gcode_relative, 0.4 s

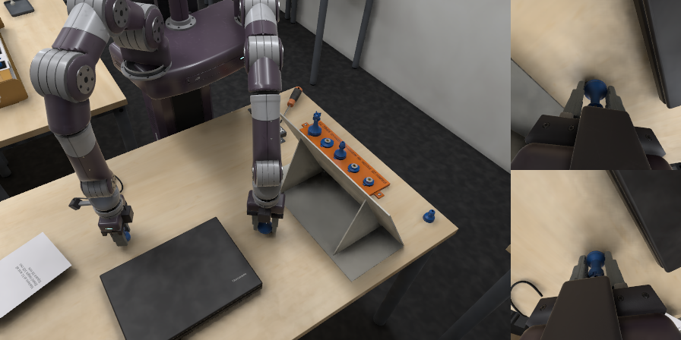R 234 -448 25, 0 0 -100, 80 -60 0, 33. L 467 -136 29, 0 1 -100, -76 -65 0, 41. Base. Camera 904 -564 942, -50 44 -75, 66 75 0

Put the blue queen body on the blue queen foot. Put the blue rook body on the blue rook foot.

T1 G91 G1 X-0.8 Y0.2 Z36.0 A0.0 B0.0 C0.0 S23.5
T2 G91 G1 X-0.8 Y0.6 Z76.9 A0.0 B0.0 C0.0 S31.2
